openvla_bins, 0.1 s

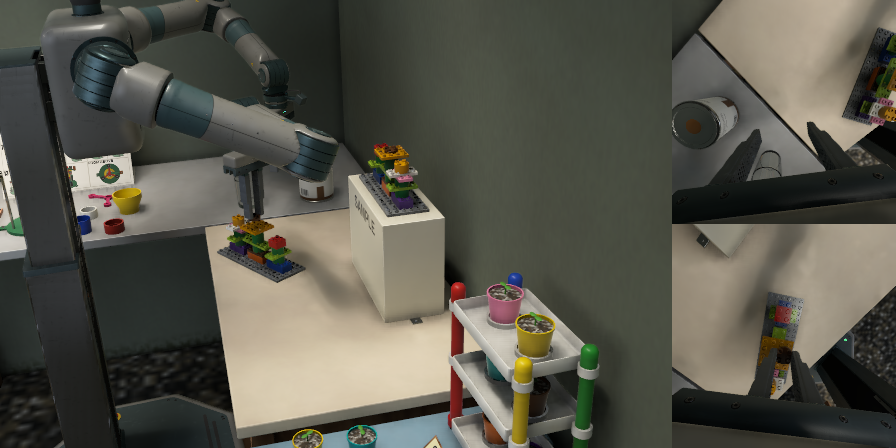R -209 -31 1952, 4 91 40, -69 32 -65, 24. L -158 -176 2208, 5 91 40, -37 39 -84, 80. Base. Camera 911, -5 -91 -41

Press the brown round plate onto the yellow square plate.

128 130 130 128 130 128 0 128 128 128 128 128 128 159 128 128 128
